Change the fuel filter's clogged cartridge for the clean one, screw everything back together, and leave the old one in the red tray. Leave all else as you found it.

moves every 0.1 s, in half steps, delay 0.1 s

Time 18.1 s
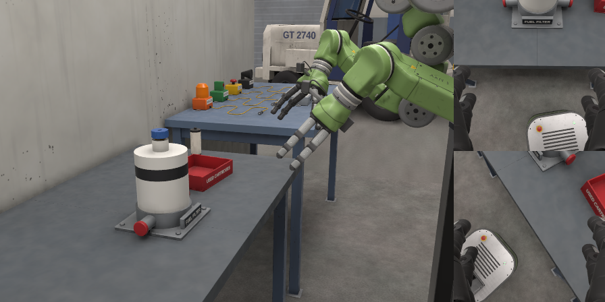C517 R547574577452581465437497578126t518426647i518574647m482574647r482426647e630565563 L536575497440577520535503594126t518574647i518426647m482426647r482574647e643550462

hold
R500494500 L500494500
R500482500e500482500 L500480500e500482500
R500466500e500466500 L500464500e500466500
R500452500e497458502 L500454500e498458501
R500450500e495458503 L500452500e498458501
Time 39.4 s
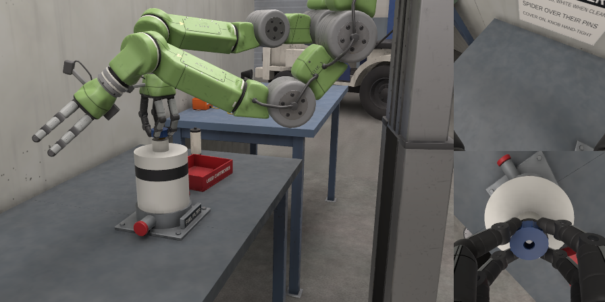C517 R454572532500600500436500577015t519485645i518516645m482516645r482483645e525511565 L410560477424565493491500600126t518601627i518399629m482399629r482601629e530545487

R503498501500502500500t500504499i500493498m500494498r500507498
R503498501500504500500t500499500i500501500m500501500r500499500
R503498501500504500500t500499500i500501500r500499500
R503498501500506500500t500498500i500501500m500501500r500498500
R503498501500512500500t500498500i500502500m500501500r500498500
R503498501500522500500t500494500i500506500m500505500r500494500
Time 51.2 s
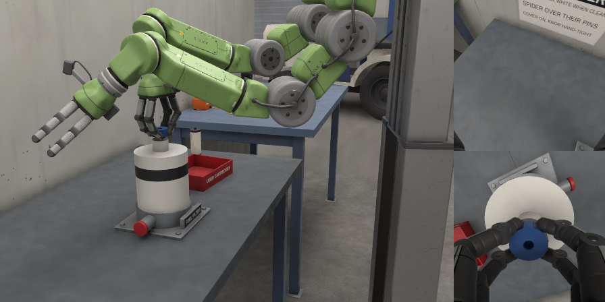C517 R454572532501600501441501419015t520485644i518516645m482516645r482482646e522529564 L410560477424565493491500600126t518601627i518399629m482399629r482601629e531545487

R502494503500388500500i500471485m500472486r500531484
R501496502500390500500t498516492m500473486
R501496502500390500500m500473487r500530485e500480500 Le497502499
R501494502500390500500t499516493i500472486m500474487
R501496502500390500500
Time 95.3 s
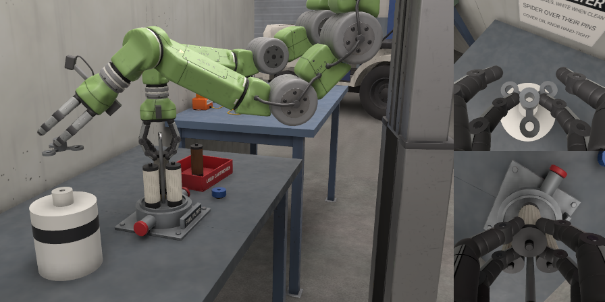C517 R453589541501600497598500518012t520487645i518515645m482517646r482483646e525529570 L411557476424564494491499600059t519537647i518462646m482482649r482519649e531544487

R502510503
R503510501
R506510501
R507514503
R505516504
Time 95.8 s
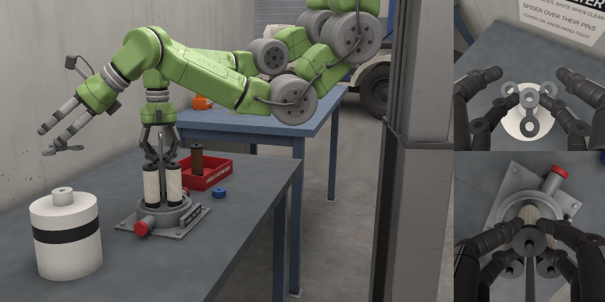C517 R453591541500600497598500518012t520487645i518515645m482517646r482483646e525529570 L411557476424564494491499600059t519537647i518462646m482482649r482519649e531544487

R505518504
R507522503
R507524503
R508524505
R508524505
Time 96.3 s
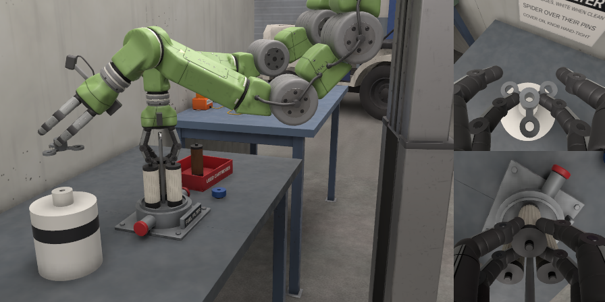C517 R453594541500600497598501518012t520488645i518515645m482517646r482483646e525530570 L411557477424564494491499600059t519537647i518462646m482482649r482519649e531544487

R508526505
R509530504
R507522503
R504500502t498513494i500479490m500476489r500525489
hold
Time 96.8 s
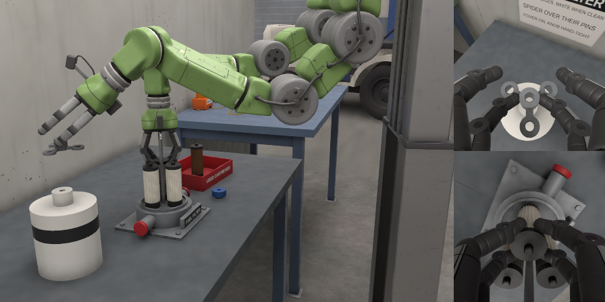C517 R453595541500600497598501518007t520490644i518512644m482515645r482484645e525531570 L412557477424564494491499600059t519537647i518462646m482482649r482519649e531544487

hold
hold
hold
hold
R505502504t499509495i500484492m500480491r500520491
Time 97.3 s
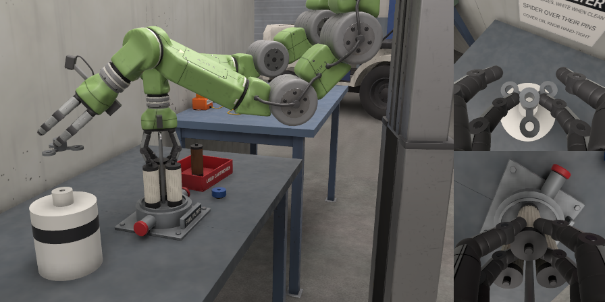C517 R453595541501600497598500518007t520490644i518513644m482515645r482484645e525530570 L411557476424564494491499600059t519537647i518462646m482482649r482519649e531544487

R505502504500498500500t499491501i500503500m500500499r500501499
Rt499470503i500527503m500524502r500477502
Rt499464502i500535502m500532501r500469501
R504500502500498500500t499472500i500531501m500531500r500469500
Rt499488499i500515499m500516499r500485499
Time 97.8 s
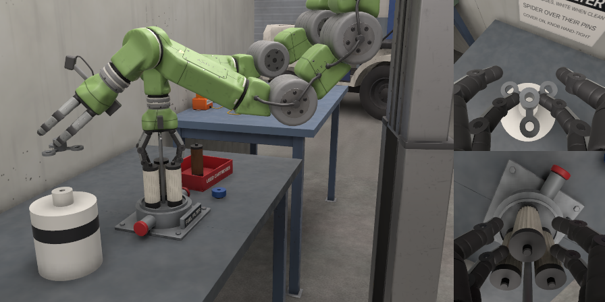C517 R453596541501600497598500519065t519458647i518539647m482539647r482460647e526531570 L411557476424564494491499600059t519537647i518462646m482482649r482519649e531544487

Ri500505500m500505500r500496500
hold
hold
R501476502
R502452503
R502428503500498500500
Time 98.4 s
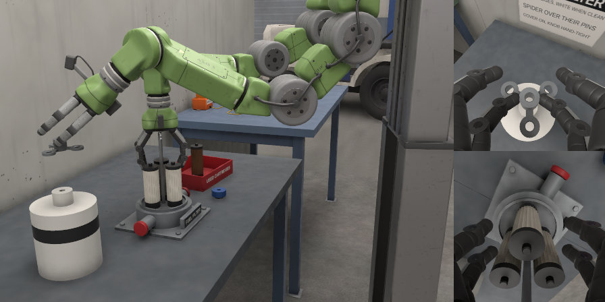C517 R453594541501600497598500520081t518452646i518548647m482548647r482452647e526530570 L411557476424564494491499600059t519537647i518462646m482482649r482519649e531544487

R503414508501494502500
R500424519503484508500
R499444532505474511500
R499466539507468515500
R499482539507468515500
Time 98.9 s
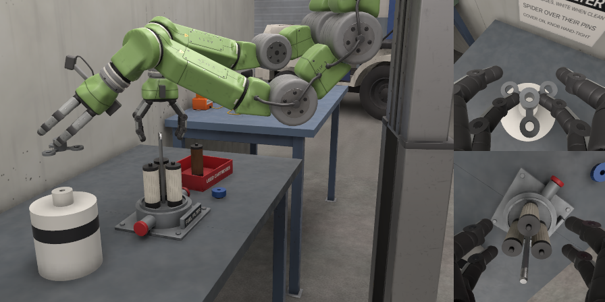C517 R453575545495600498595505531081t518452646i518548647m482548647r482452647e528526572 L411557476424564494491499600059t519537647i518462646m482482649r482519649e531544487

R500490538509468514500
R499494539510468515500
R499498539511468514500
R499498536510468512500
R499498536511468514500
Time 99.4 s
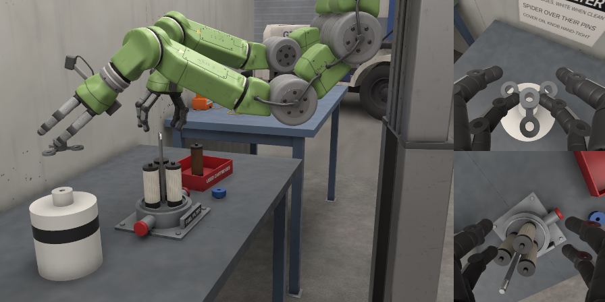C517 R451572555481598503579514559081t518452646i518548647m482548647r482452647e535529576 L411557477424564494491499600059t519537647i518462646m482482649r482519649e531544487

R498496537513470513500
R500498538513470513500
R500498538513470513500
R499498539516470514500
R498498537517470513500 L505498504
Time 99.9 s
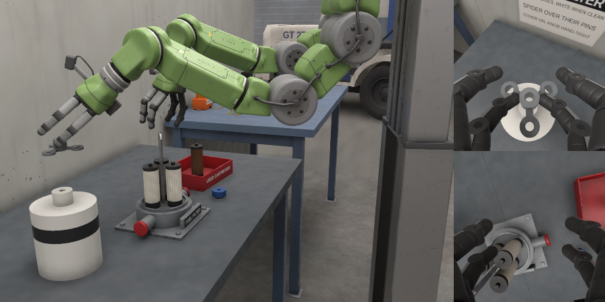C517 R450572565468594506557514581081t518452646i518548647m482548647r482452647e543532580 L411557477424564494491499600059t519537647i518462646m482482649r482519649e531544487

R499498536517470513500 L517498520500504500500
R500496538517470513500 L532498539499510498500
R500496538517472513500 L545498556498514497500
R499498539519472512500 L556498569499516498500
R499498539521472510500 L560498576501518497500
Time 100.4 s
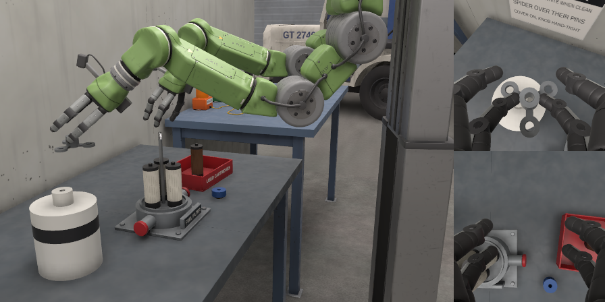C517 R449571575455589510530504595081t518452646i518548647m482548647r482452647e551536584 L417557484424565498498500600059t519537647i518462646m482482649r482519649e536545489

R499498536521472510500 L561500577501518497500
R498498537522474512500 L561498577499518498500
R496498535522474512500 L561500577499520498500
R499498536524474511500 L561500577500520500500
R499498536524476511500 L560498576500520500500
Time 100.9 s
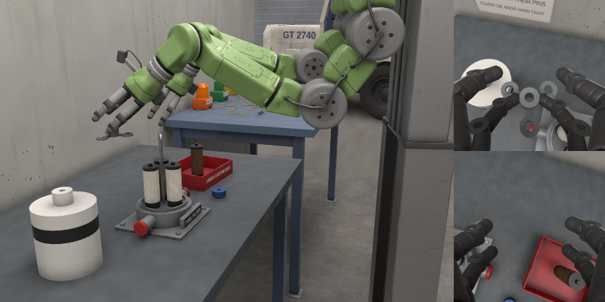C517 R447570586443581514504486599081t518452646i518548647m482548647r482452647e557538586 L433557506426566510515501599059t519537647i518462646m482482649r482519649e550547491

R498496537524476511500 L561498577500520500500
R499498536525476510500 L561500577500520500500
R499498536525476510500 L557500571501518502500
R498498537525478510500 L549502562503516501500
R498498534527480509500 L534512542502512499500
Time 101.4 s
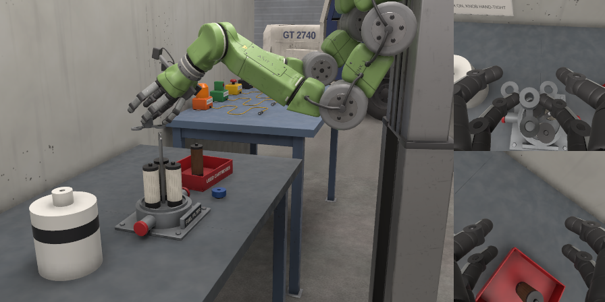C517 R446570596432571516484463592081t518452646i518548647m482548647r482452647e564540588 L449557527428566522532502595059t519537647i518462646m482482649r482519649e561548490

R498500530524482508500 L518520521500506500500
R499498517515488505500 L507516507
R502498506
R503498501501500502500
hold
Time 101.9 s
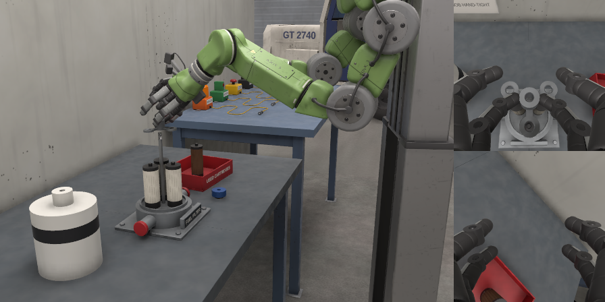C517 R445570603426565518474448581081t518452646i518548647m482548647r482452647e567541588 L454561533430566526536502593059t519537647i518462646m482482649r482519649e564548489

hold
L503498501
hold
R501500497
hold
R501498497
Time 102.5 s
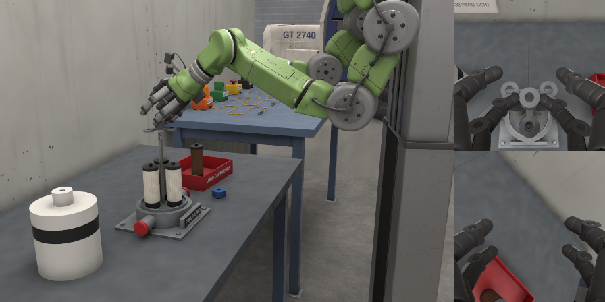C517 R445570602425564518475448581081t518452646i518548647m482548647r482452647e568541588 L454561533430566527537502593059t519537647i518462646m482482649r482519649e564548489

hold
hold
hold
L502504499501502502500
L502510496
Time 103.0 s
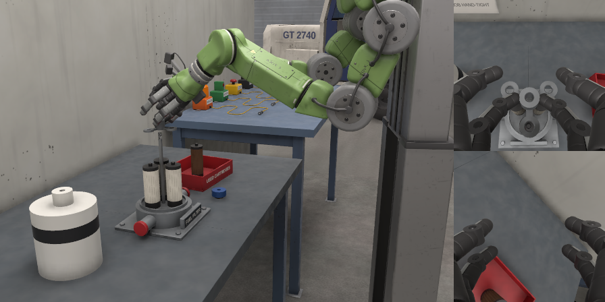C517 R444570602425564518475448581081t518452646i518548647m482548647r482452647e567541588 L454561533430566527537501593059t519537647i518462646m482482649r482519649e564548489

L502518496501502502500
L502524499
L502538499
L502552499
L503562498
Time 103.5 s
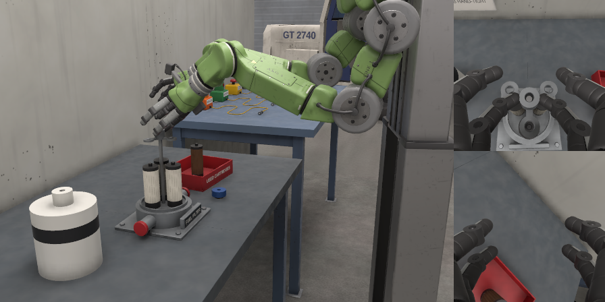C517 R444570602425564518475448581081t518452646i518548647m482548647r482452647e567541588 L454569533429565528538501593059t519537647i518462646m482482649r482519649e566549488

L503560501
L503546501
L502530499
L503522498
L502514499
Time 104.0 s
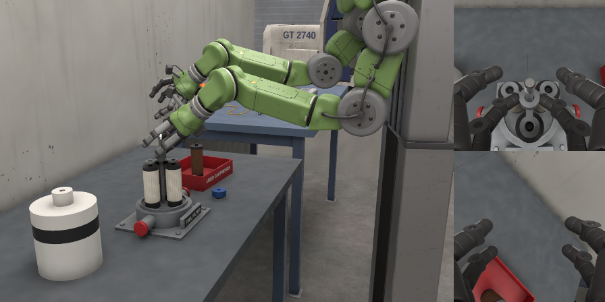C517 R444570602425564518475448581081t518452646i518548647m482548647r482452647e567541588 L454582533429565528538501593059t519537647i518462646m482482649r482519649e569550487

L503508501
hold
hold
L502498499
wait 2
L502498499
hold
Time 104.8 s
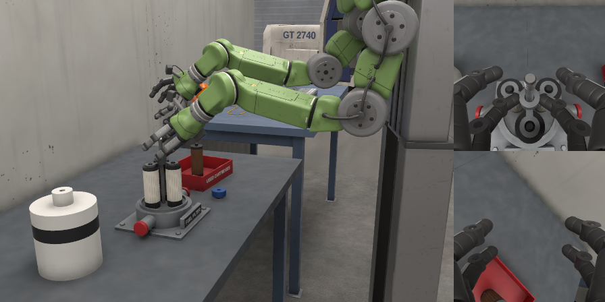C517 R444570602425564518475448581081t518452646i518548647m482548647r482452647e567541588 L454583533429565528538501593059t519537647i518462646m482482649r482519649e569551487

L503498498
hold
L502498499
hold
Lm500507498r500494498
Lm500501500r500499500
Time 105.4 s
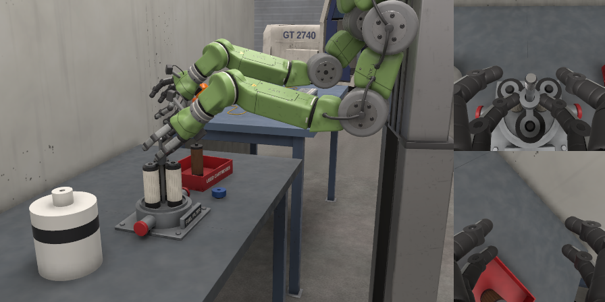C517 R444570602425564518475448581081t518452646i518548647m482548647r482452647e567541588 L454583533429565528538501593059t519537647i518462646m482482649r482519649e569551487

Lt500501500i500499500m500499500r500501500
L502498499502498499500t500502500i500498500m500498500r500501500
Lt500503500i500497500m500498499r500502499
Lt500504500i500496500m500497499r500503499
Lt500508500i500491500m500490499r500510499
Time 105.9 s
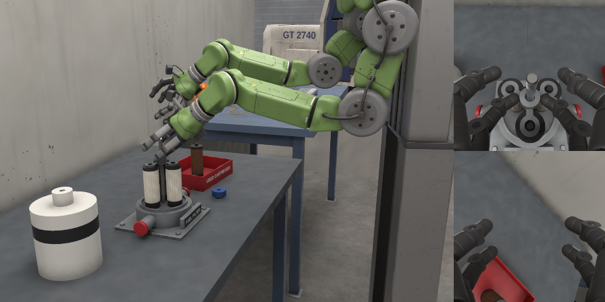C517 R444570602425564518475448581081t518452646i518548647m482548647r482452647e567541588 L454583532429565528537500593063t519540647i518460646m482480649r482521649e569551487

Lt500513500i500487500m500481498r500519498
Lt500516500i500484500m500474498r500527498
Lt500517500i500482501m500473499r500526499
Lt500516500i500482500m500476499r500523499
L503500501502498499500t500515499i500482498m500479499r500519499
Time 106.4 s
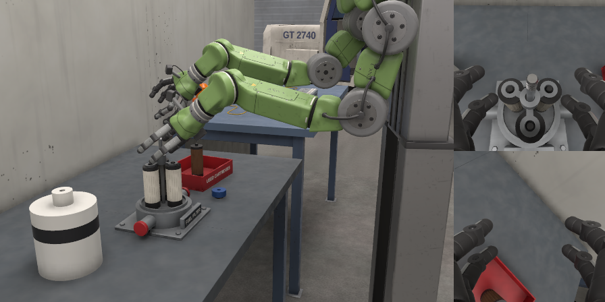C517 R444570602425564518475448581081t518452646i518548647m482548647r482452647e567541588 L454583532429565528537500593107t519561647i518438647m482450647r482552647e569551487

Lt500513497i500483495m500481499r500518499
L502498499501500502500t500516493i500483492m500482497r500517498
L502498499t500517490i500483489m500483494r500517494
Lt500518487i500481488m500483491r500517491
Lt500516488i500483489m500484490r500516490
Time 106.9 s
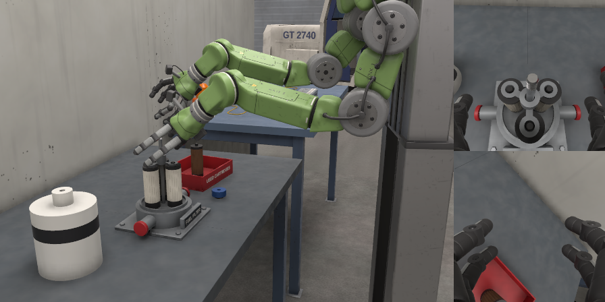C517 R444570602426564518475448581081t518452646i518548647m482548647r482452647e567541588 L454583532429565528536499593126t519587638i518412638m482420643r482580643e570551487

L504494500t500509493i500490494
L508474497t500502498i500498499
L513448494t500498501i500503501r500502498
L518424491t500496503i500505503e502496499
L518414484499498498500t500496503i500505502e497494502
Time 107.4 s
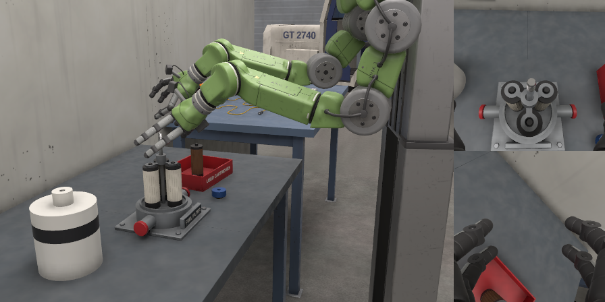C517 R444570602425564518475448581081t518452646i518548647m482548647r482452647e567541588 L456576532429565528537499593126t519597630i518401631m482407635r482593635e570550486

L498426463499492498500t500497503i500505502e486496509
L472448442499486498500t500498502i500503502
L451482427499482498500
L442508423499482498500
L438520421499480498500
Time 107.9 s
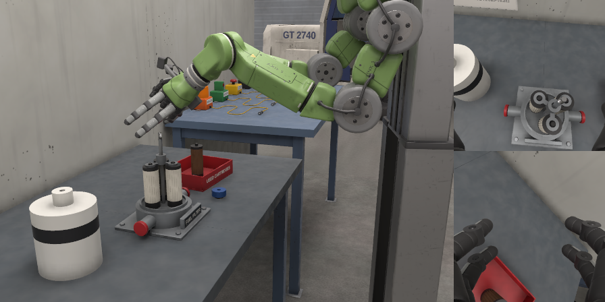C517 R445570602425564518475448581081t518452646i518548647m482548647r482452647e567542588 L449563518427566520527499596126t519593634i518406634m482407634r482593634e566549489

L438522421499478498500
L439520423498478501500
L441520422498480501500
L439522423499480503500
L439522423499480503500
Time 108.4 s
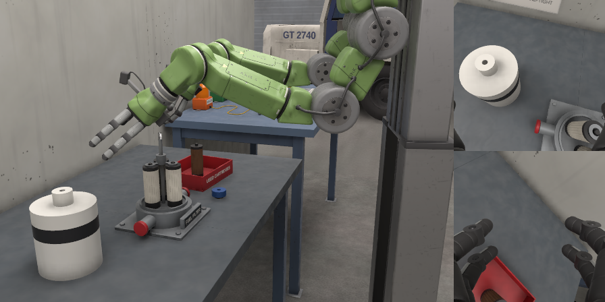C517 R444570602425564518475448581081t518452646i518548647m482548647r482452647e567542588 L432569496426566507508499600126t519593634i518407634m482407634r482593634e554549490

L440522424499480503500
L443520429498480504500
L460526448498486504500
L477528467499492503500
L490520485
